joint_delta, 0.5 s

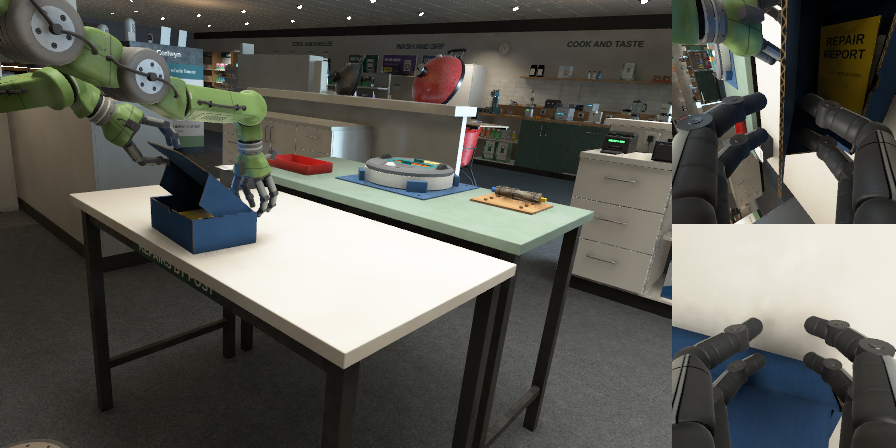R joints -12 32 26 26 156 89 -117, 665 -64 71, 17 7 -98, 22 -98 -3, 36, tips 18 -26 147, 18 26 147, -18 26 147, -18 -26 146. L joints -42 -52 63 92 -19 -69 64, 470 22 213, 84 -5 -54, -54 4 -84, 30, tips 18 23 146, 18 -23 147, -18 -23 147, -18 23 147. Torso joints 795. Base. Camera -56 -1027 389, 70 65 -28, 69 -72 7

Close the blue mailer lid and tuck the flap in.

R500501499499500499500500t500500500i500500500m500500500r500500500 L497481496521489511500485t500493500i500509500m500508500r500492500 B500500500
